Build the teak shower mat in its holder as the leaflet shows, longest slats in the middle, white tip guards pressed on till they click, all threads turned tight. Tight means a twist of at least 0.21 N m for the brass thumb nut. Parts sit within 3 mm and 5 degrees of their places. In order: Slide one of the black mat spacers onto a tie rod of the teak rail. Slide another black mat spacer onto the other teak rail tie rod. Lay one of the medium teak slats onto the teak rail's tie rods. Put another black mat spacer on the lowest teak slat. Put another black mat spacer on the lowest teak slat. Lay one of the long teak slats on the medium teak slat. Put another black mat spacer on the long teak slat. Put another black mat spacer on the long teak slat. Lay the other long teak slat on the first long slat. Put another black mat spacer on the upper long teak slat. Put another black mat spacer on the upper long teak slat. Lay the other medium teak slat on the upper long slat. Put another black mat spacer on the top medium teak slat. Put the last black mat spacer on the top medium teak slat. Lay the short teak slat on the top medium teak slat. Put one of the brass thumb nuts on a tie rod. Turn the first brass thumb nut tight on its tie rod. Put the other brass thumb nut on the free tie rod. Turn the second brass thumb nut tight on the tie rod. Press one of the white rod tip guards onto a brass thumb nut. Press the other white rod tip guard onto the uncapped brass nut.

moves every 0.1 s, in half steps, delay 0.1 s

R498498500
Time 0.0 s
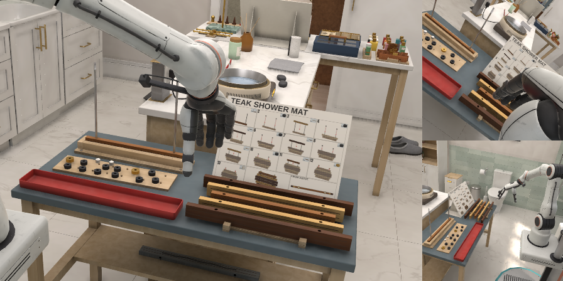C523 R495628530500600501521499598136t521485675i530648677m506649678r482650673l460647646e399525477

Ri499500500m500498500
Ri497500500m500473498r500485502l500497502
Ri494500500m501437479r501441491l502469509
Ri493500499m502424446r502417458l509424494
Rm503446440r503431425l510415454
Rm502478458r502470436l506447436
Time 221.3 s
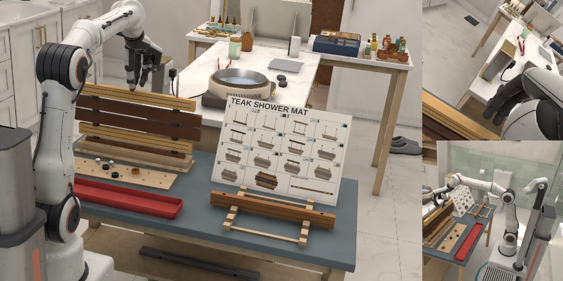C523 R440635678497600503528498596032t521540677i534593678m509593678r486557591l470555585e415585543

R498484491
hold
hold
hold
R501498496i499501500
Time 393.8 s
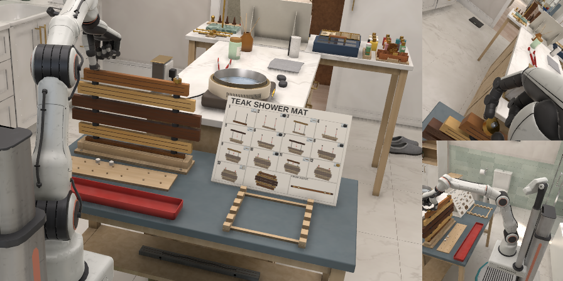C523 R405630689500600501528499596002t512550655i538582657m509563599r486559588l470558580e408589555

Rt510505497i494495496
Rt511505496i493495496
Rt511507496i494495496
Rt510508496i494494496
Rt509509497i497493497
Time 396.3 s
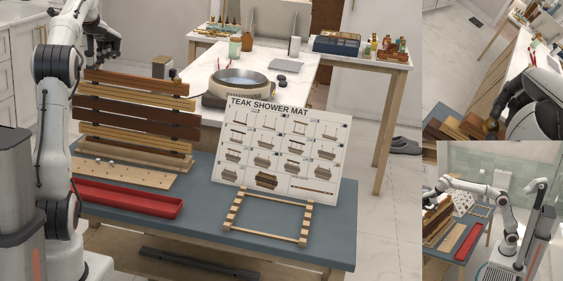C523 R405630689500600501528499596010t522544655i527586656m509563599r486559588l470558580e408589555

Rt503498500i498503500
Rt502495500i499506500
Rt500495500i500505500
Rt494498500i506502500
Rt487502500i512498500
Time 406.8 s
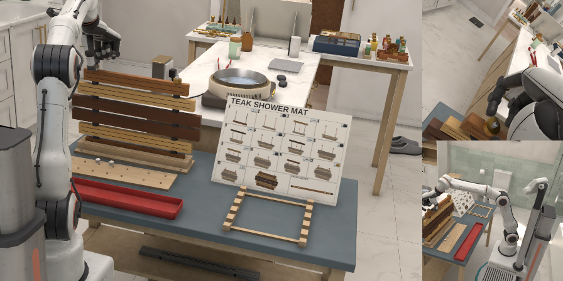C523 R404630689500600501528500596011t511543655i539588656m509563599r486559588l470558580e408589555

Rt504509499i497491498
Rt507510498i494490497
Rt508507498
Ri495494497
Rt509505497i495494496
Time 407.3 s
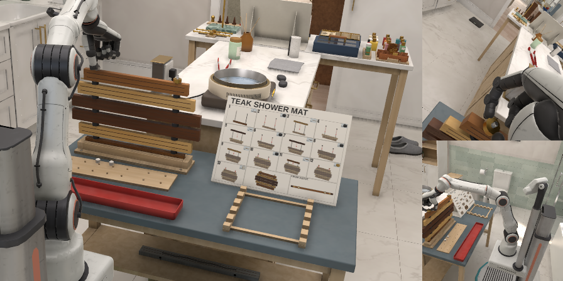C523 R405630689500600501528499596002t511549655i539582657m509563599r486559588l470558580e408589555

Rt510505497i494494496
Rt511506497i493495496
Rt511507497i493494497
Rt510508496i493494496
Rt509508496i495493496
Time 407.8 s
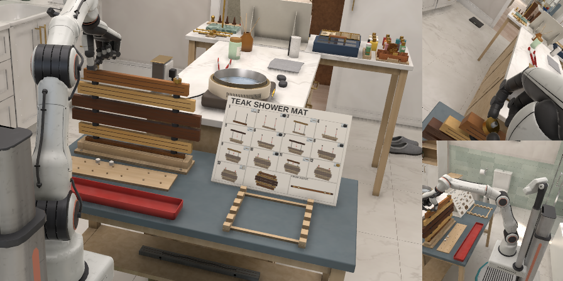C523 R405630689500600501528499596008t520545655i530586657m509563599r486559588l470558580e408589555

Rt507509496
Rt503499500i498501500
Rt502496500i499505500
Rt501495500i499505500
Rt496497500i503504500
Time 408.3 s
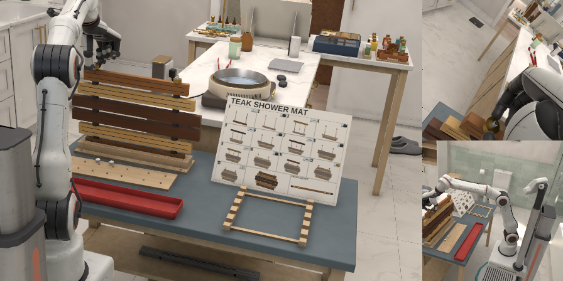C523 R404630689500600501528499596014t526542655i525590656m509563599r486559588l470558580e408589555

Rt489500500i510500500
Rt484504500i515496500
Rt486506500i514493500
Rt493507499i507493499
Rt501509498i499492498
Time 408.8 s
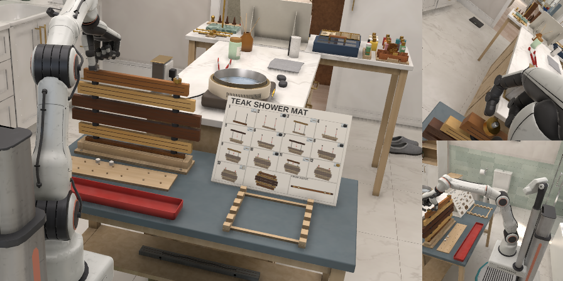C523 R404630689500600501528500596009t509544655i542587657m509563599r486559588l470558580e408589555

Rt506511498i494490497
Rt508508499i494492498
Ri495494498
Rt508505498i495495497
Rt508505497i494495496
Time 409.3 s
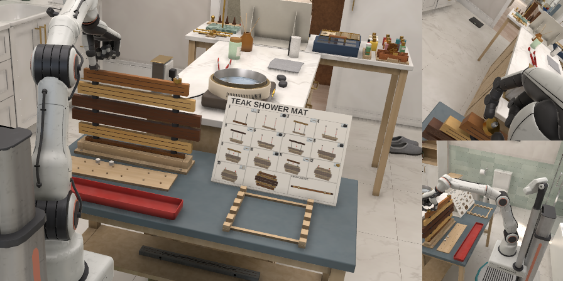C523 R404630689500600501528499596002t512550655i538582657m509563599r486559588l470558580e408589555

Rt510505497i494495496
Rt510505496i493495496
Rt511506497i494494497
Rt510507497i494494497
Rt509508497
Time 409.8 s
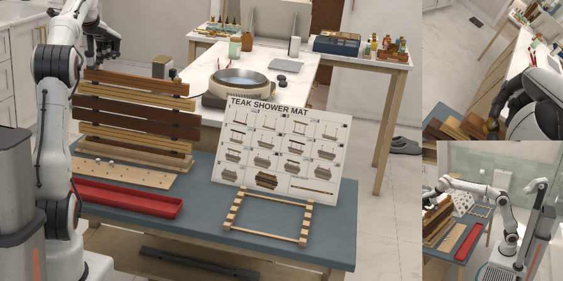C523 R405630689500600501528500596008t521545655i529586656m509563599r486559588l470558580e408589555

Rt504499500i497502500
Rt502497499i498504500
Rt501495500i499506500
Rt499496500i501504500
Rt492499500i507501500
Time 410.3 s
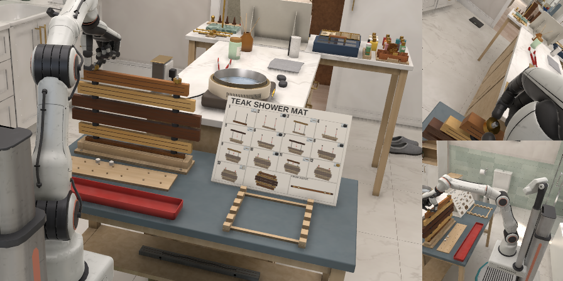C523 R404630689500600501528500596016t526540655i525591656m509563599r486559588l470558580e408589555

Rt486503500i513497500
Rt484506500i515494500
Rt490507500i510493500
Rt498508499i502493499
Rt505510498i496491497
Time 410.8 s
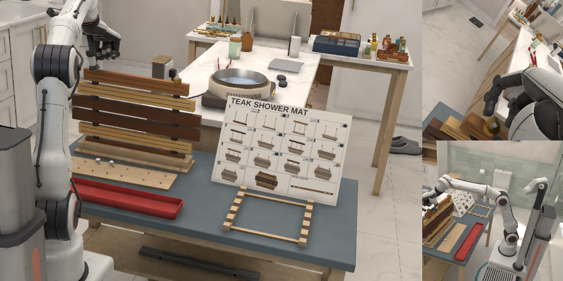C523 R404630689500600501528500596007t508546655i542585657m509563599r486559588l470558580e408589555

Rt507510497i494490496
Rt507506499i495493498
Ri495495497
Rt508504498i494495497
Rt509504497i494495496
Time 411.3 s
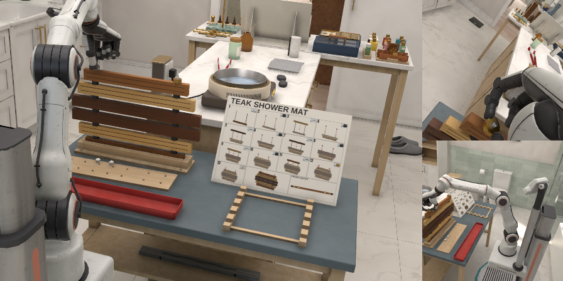C523 R404630689500600501528499596002t512549655i538582657m509563599r486559588l470558580e408589555

Rt510505496i493495496
Rt511506496i494495496
Rt511507497i494494497
Rt510508497i496493497
Rt508509497
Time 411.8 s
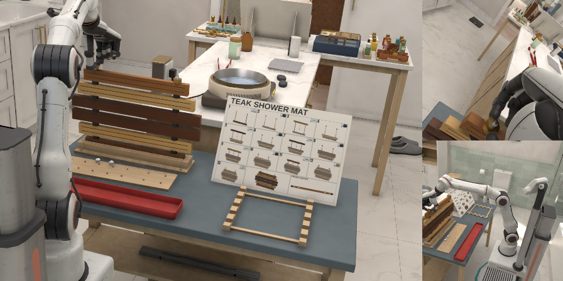C523 R405630689500600501528499596009t522544655i528586657m509563599r486559588l470558580e408589555

Rt503499500i498503500
Rt502496500i499506500
Rt500496500
Rt495497500i504503500
Rt488500500i511499500
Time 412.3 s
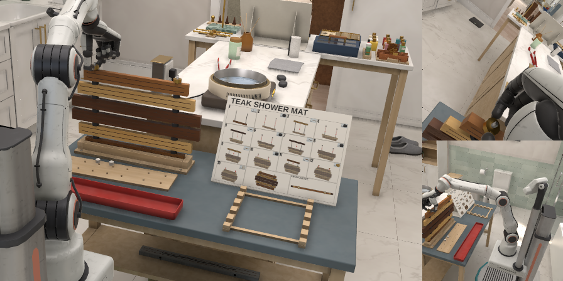C523 R404630689500600501528499596016t526540655i525591657m509563599r486559588l470558580e408589555

Rt484505500i515495500
Rt486506500i512494500
Rt494508499i504493499
Rt503509498i498491498
Rt507511498i494490497
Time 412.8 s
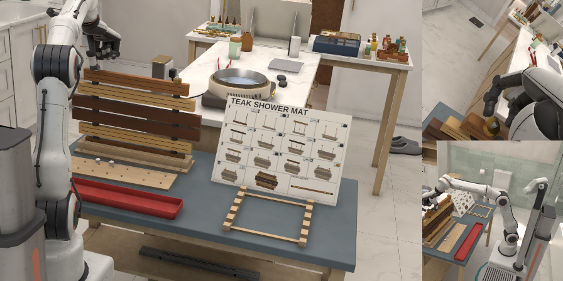C523 R404630689500600501528500596005t508547655i541584656m509563599r486559588l470558580e408589555

Rt508507498
R501498496i495494497
Rt508505498i495495497
Rt509504498i494495497
Rt510505497i494495496
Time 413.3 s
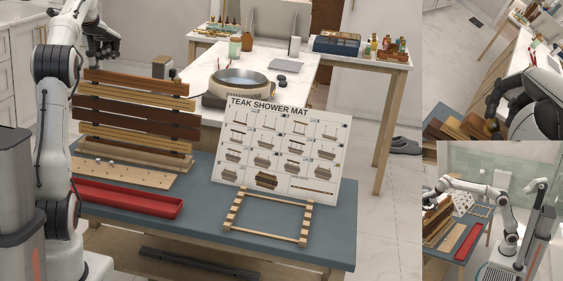C523 R404630689500600501528499596003t513549655i537583657m509563599r486559588l470558580e408589555

Rt511505497i494495496
Rt511507496i494494496
Rt510508496i494493496
Rt509509497
Rt505499500i498501500
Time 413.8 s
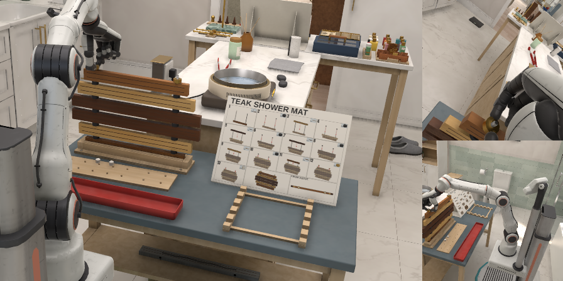C523 R405630689500600501528500596009t523544655i526586656m509563599r486559588l470558580e408589555

Rt503497500i500504501
Rt501496499i499505500
Rt498497500i502504500
Rt491499500i508501500
Rt485503500i514497500
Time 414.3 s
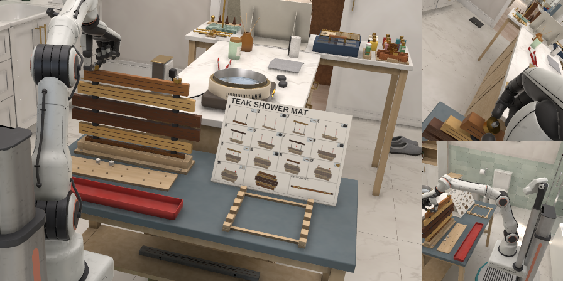C523 R404630689500600501528500596017t525540655i526592657m509563599r486559588l470558580e408589555

Rt484506500i514494500
Rt491507499i508493499
Rt499508499i500492498
Rt505510498i495490497
Rt507510498i494491497
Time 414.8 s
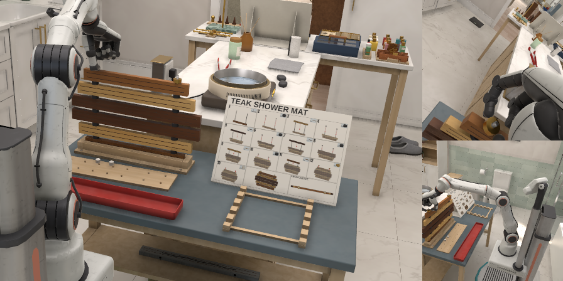C523 R404630689500600501528500596003t509549654i540583656m509563599r486559588l470558580e408589555

Rt507506499
Rt508505498i495494497
Rt509505498i495495497
Rt510505497i494495496
Rt511505497i493495496
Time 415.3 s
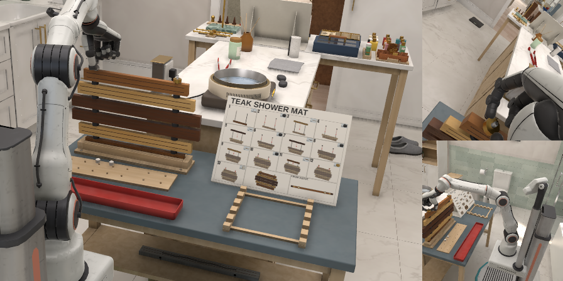C523 R404630689500600501528499596004t513548655i536584657m509563599r486559588l470558580e408589555

Rt511506496i493494496
Rt511507496i494493496
Rt510509497i496493497
hold
R498498498t503498500i498503500
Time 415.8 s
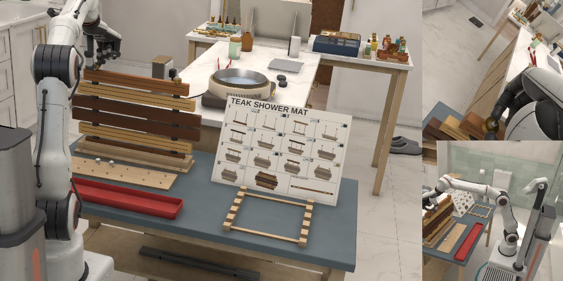C523 R405630689500600501528499596010t524544655i526586656m509563599r486559588l470558580e408589555

Rt502495499i499506500
Rt500495500i500505500
Rt494498500i506502500
Rt487502500i512498500
Rt484506500i515495500
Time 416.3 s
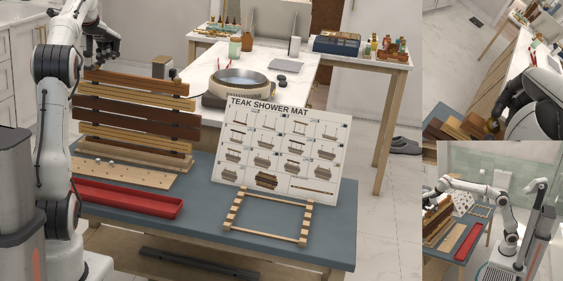C523 R404630689500600501528500596017t522540655i529592657m509563599r486559588l470558580e408589555

Rt488507500i511493500
Rt496508499i504493499
Rt503509498i497491497
Rt507510498i494490497
Rt507507498
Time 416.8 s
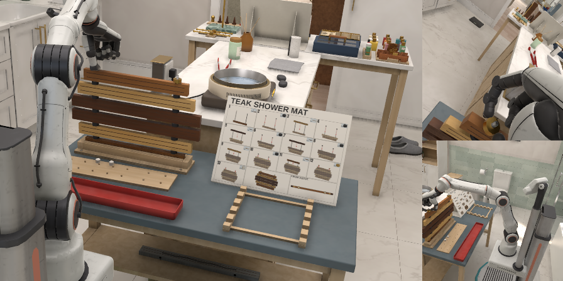C523 R404630689500600501528500596002t510550654i540582656m509563599r486559588l470558580e408589555

Rt508506498i495493497
Rt509505497i494494496
Rt510505497i493495496
Rt510505497i492495496
Rt510506497i493494496
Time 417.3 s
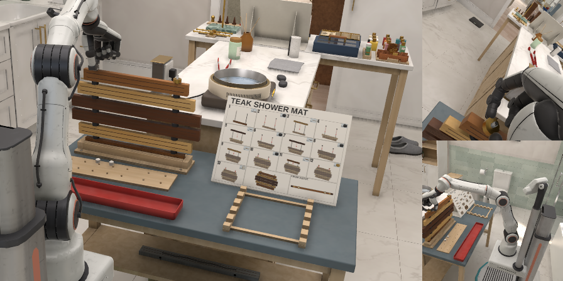C523 R405630689500600501528499596006t515547655i535585657m509563599r486559588l470558580e408589555

Rt510507496i494493496
Rt509508496i495493496
Rt508509497
Rt503499500i498502500
Rt501496500i499505500
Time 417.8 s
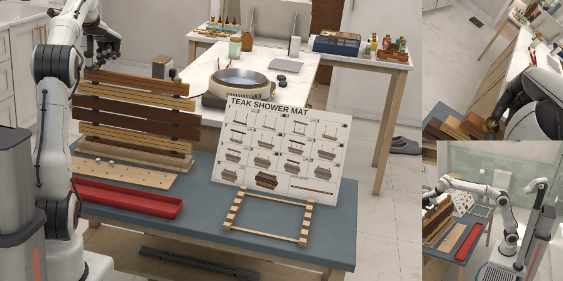C523 R405631689500600501528500596009t526544655i525586656m509563599r486559588l470558580e408589555

Rt500495500i499505500
Rt496496500i503503500
Rt490500500i510500500
Rt485504500i515496500
Rt486507500i514494500
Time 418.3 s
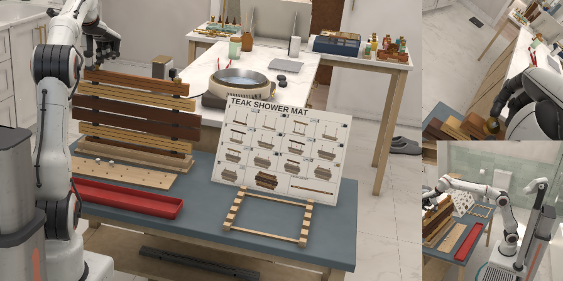C523 R404630689500600501528500596016t519540655i532591657m509563599r486559588l470558580e408589555

Rt492507499i506493499
Rt501509498i499492498
Rt506510498i494490497
Rt508508499
Rt507505499
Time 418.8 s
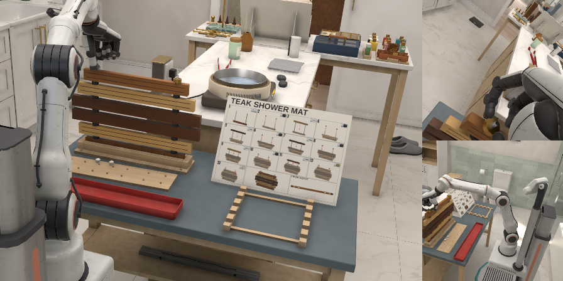C523 R404630689500600501528500596001t511550654i539582656m509563599r486559588l470558580e408589555

Rt507505498i495494497
Rt508504497i494495496
Rt509504497i493495496
Rt510505497i493495496
Rt510506497i493494497
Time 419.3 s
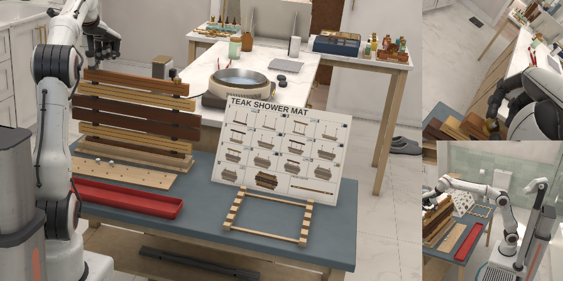C523 R405630689500600501528500596006t516547655i534584656m509563599r486559588l470558580e408589555

Rt510507497i494494497
Rt509508497
Rt505499500i498501500
Rt503497500i499504500
Rt501495500i499506500
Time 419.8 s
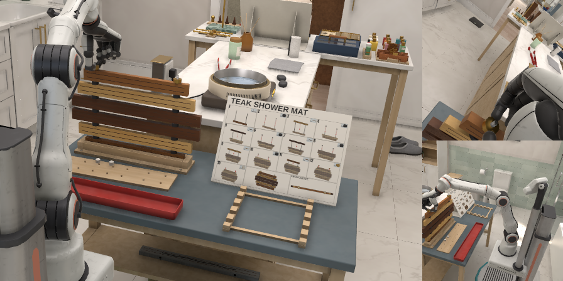C523 R405630689500600501528500596011t526543655i525587657m509563599r486559588l470558580e408589555

Rt498496500i501504500
Rt492498500i507501500
Rt486503500i513497500
Rt484506500i515494500
Rt489507500i509494500
